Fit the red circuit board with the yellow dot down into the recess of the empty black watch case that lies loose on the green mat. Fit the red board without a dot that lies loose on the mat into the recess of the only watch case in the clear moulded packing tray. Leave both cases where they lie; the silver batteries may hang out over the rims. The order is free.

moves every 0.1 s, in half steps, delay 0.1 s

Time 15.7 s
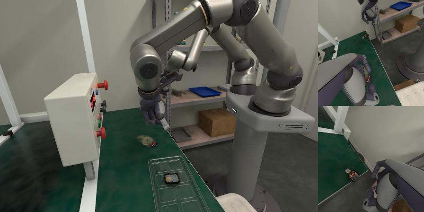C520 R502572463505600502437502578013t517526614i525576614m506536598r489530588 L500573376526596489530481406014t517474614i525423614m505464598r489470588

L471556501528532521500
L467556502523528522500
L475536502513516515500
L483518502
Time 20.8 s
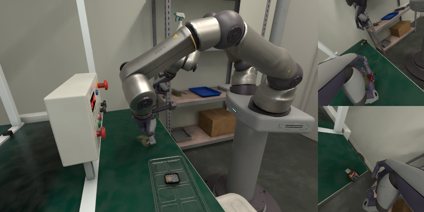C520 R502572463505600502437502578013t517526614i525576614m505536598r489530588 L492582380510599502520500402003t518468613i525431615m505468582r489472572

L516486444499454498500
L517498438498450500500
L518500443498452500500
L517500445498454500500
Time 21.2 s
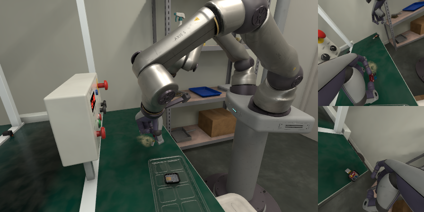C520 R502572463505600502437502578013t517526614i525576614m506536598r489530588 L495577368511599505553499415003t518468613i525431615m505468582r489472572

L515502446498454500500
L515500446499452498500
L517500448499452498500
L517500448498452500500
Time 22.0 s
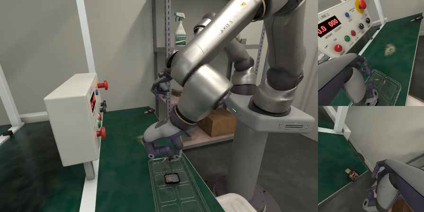C520 R502572463505600502437502578013t517526614i525576614m506536598r489530588 L502578344507599510597496475000t518466612i524436612m505468582r489472572

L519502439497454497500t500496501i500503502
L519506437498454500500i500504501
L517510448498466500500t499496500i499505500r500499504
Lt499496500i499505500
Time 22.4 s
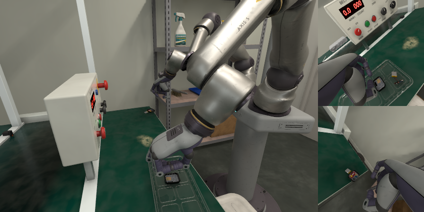C520 R502572463505600502437502578013t517526614i525576614m505536598r489530588 L506578331505599511599494509000t518462613i524439614m506464598r489469588

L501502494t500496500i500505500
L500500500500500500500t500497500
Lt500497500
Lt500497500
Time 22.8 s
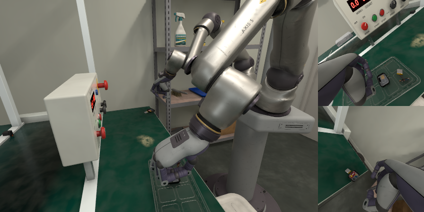C520 R502572463505600502437502578013t517526614i525576614m505536598r489530588 L507579329505599511599494512000t517458613i523444614m506463598r489469588

L500500502500502500500t500503500i501493500
L501500504498508501500t500508500i501487500
L502500509495518503500t499514500i501483500
L505500512494528507500t500511501i501487500
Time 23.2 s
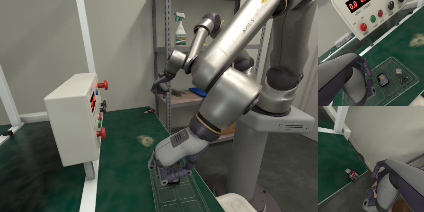C520 R502572463505600502437502578013t517526614i525576614m506536598r489530588 L507579330504599510600495508000t517462613i524435614m505463598r489469588

L505500514494536509500t501508502
L504500515491544510500t500504500
L504500517489548510500t500502499
L504498515489548510500
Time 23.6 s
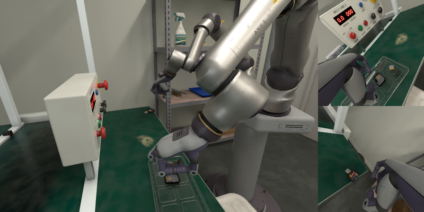C520 R502572463505600502437502578013t517526614i525576614m506536598r489530588 L508579333498600502597502476012t517473614i525425614m506463598r489469588

L504500515489548510500
L504500515491548510500
L504500515491548510500
L504500515489548510500
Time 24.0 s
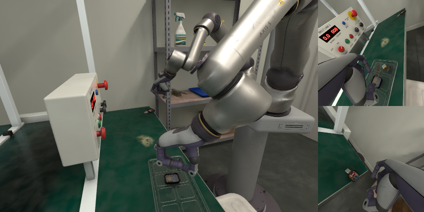C520 R502572463505600502437502578013t517526614i525576614m506536598r489530588 L508579336490599496582506442012t517473613i525425614m506463598r489469588

L503500515489548510500
L504500515489550510500
L504500515489550510500
L504500517491548510500
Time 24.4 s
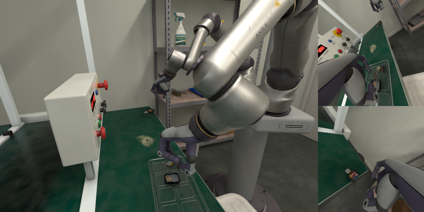C520 R502572463505600502437502578013t517526614i525576614m505536598r489530588 L509578339482598493559506419012t517473613i525425614m505463598r489469588

L504500517491548510500
L506500518489548510500
L507500520489548510500
L508502525491546510500
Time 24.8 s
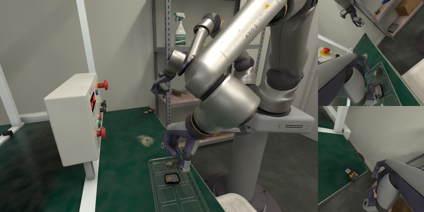C520 R502572463505600502437502578013t517526614i525576614m506536598r489530588 L510578344470595495521502402012t517473613i525425614m505463598r489469588

L508504527492536508500
L509504523495520505500
L506502516
hold
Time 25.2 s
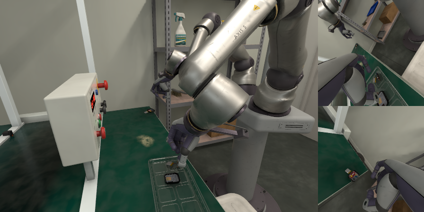C520 R502572463505600502437502578013t517526614i525576614m506536598r489530588 L511579348465594497504498400012t517473613i525425614m506463598r489469588

hold
hold
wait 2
L499506504504496501500
L499512506507492504500
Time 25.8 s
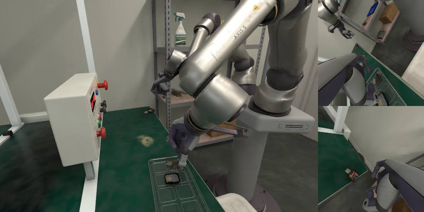C520 R502572463505600502437502578013t517526614i525576614m506536598r489530588 L511579349465594497504498400012t517473613i525425614m506463598r489469588

L498518508509490504500
L498522508507492504500
L499524504503496503500
L500522502
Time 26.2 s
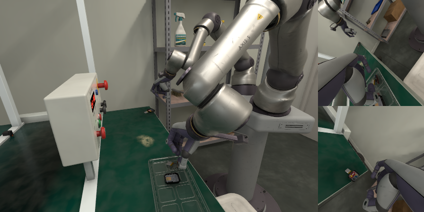C520 R502572463505600502437502578013t517526614i525576614m506536598r489530588 L511582350463593500510504401012t517473613i525425614m506463598r489469588

L500518500
L500514500
L500510500
L500506500
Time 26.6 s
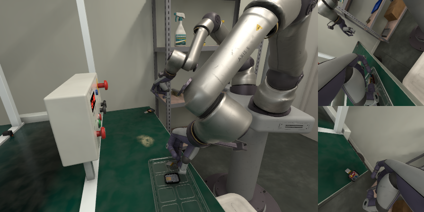C520 R502572463505600502437502578013t517526614i525576614m505536598r489530588 L511587350463593500511504401012t517473613i525425614m505463598r489469588

L500504498
hold
hold
hold
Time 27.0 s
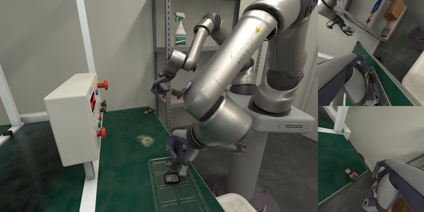C520 R502572463505600502437502578013t517526614i525576614m506536598r489530588 L511588350463593500511504401012t517473613i525425614m505463598r489469588

L500502500
L500506500
hold
hold
hold
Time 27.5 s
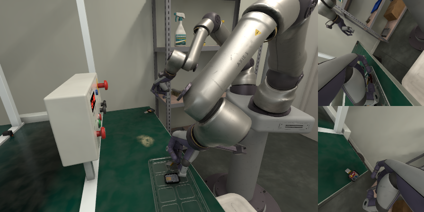C520 R502572463505600502437502578013t517526614i525576614m505536598r489530588 L511588350463593500511504401012t517473613i525425614m506463598r489469588

Lt500495500i499505500
hold
Li499505500
Lt500502500i500500499
Lt501500499i500502498m500501498r500501498
